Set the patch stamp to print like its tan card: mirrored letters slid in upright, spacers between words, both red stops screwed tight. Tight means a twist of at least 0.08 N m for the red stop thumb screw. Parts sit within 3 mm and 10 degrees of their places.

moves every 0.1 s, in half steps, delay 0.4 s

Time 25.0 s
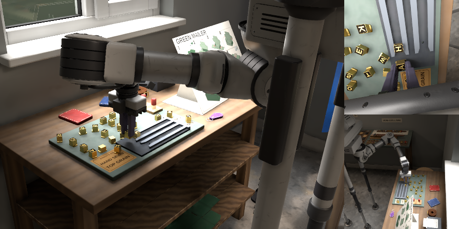C526 R470643505499600500578501437017e462556419

hold
hold
R510502512
R520502523
R525502528
R523502527
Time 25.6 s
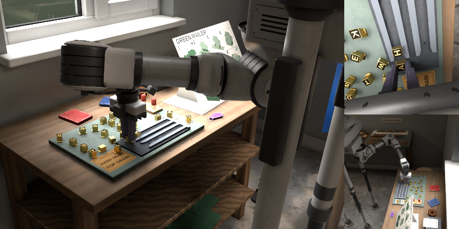C526 R470646505499600500576501435017e462559419

R515502516
hold
hold
hold
R500502500500500500511
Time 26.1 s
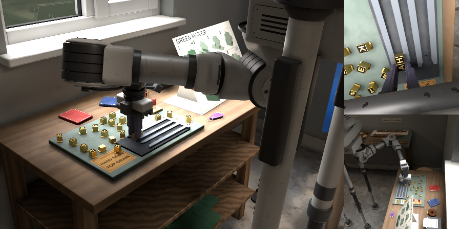C526 R475646511499600500576501435017e461559425

hold
hold
hold
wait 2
R504486505500498500500
R511462517500492500500
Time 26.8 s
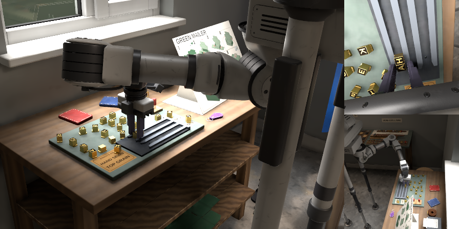C526 R476646511499600500576501435028e461559426

R528458544500480500500
R548478577500468500500
R563496598500460500500
R564502604500456500500
R564500602500456500500
R566500601500456500500
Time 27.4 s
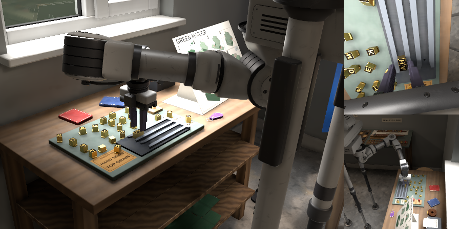C526 R480639518499600501583501444028e461557435

R558504589500462500500
R543510567502472499500
R525510541502482501500
R510504518
hold
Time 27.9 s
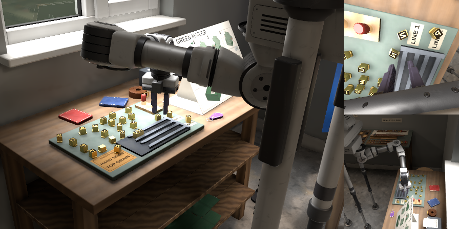C526 R496639543499600500597501477028e464559461

hold
hold
hold
R500518500
R502534499
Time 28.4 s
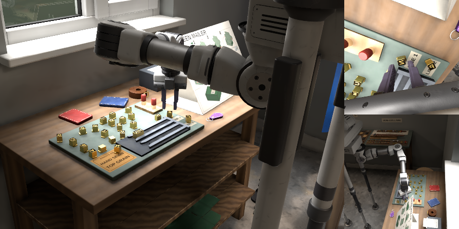C526 R502641553499600500600501491028e468561471

R502532499
R500518500
R498508501
hold
hold
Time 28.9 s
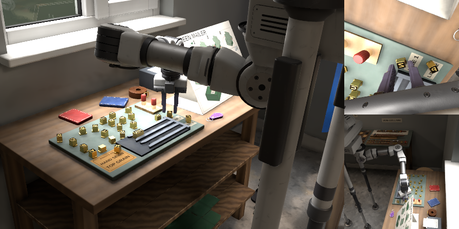C526 R502645553499600500600501491028e468563472

hold
R500498500500500500472
hold
hold
hold
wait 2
